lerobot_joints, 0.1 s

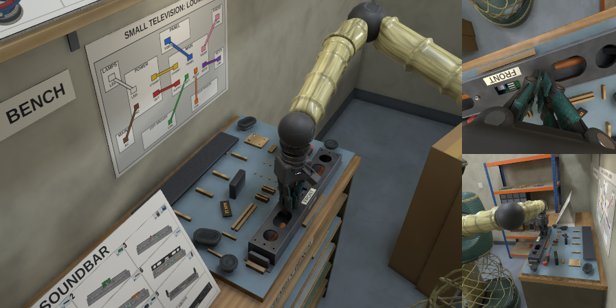R joints 109 41 70 118 100 77 -50, 632 -100 87, 0 1 -100, 84 55 0, 7. Torso joints 570. Base. Camera 631 727 897, 15 -77 -62, -98 -18 -1
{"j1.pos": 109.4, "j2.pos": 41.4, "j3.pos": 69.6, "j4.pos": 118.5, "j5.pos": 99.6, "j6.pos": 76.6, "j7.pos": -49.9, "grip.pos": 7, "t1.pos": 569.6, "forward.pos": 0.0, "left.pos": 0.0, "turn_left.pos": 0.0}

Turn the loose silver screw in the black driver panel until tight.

{"j1.pos": 110.5, "j2.pos": 41.3, "j3.pos": 68.2, "j4.pos": 119.0, "j5.pos": 100.0, "j6.pos": 76.0, "j7.pos": -24.3, "grip.pos": 0, "t1.pos": 570.0, "forward.pos": 0.1, "left.pos": 0.0, "turn_left.pos": 0.0}
